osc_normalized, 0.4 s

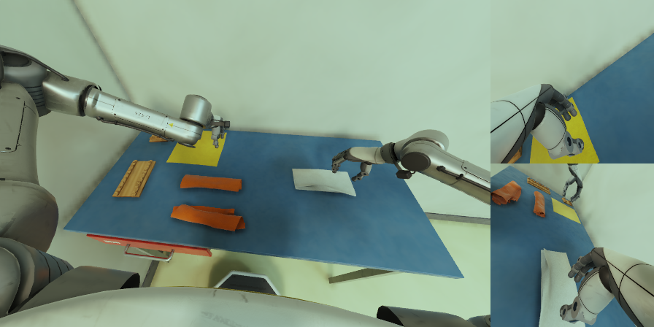R 541 -335 229, 0 0 -100, 58 82 0, 53, tips 13 16 134, 25 86 135, 7 85 135, -11 86 131. L 639 175 266, -1 0 -100, -100 0 1, 43, tips 14 -21 134, 25 -80 135, 7 -80 135, -12 -81 132. Base. Head 6 50. Camera 132 7 738, 64 7 -77, 11 -99 0

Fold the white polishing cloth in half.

[0.061, 0.098, -0.021, -0.001, -0.001, 0.336, -0.09, -0.002, -0.015, 0.000, 0.000, 0.000, 0.000, 0.000, 0.012, 0.000, 0.000, 0.009, 0.000, 0.194, 0.513, -0.008, 0.000, 0.004, 0.011, 0.16, 0.000, 0.000, 0.000, 0.000, 0.000, 0.000, 0.000, 0.000, 0.000, 0.000, 0.000, 0.000, 0.000, 0.000, 0.000, 0.000, 0.000]
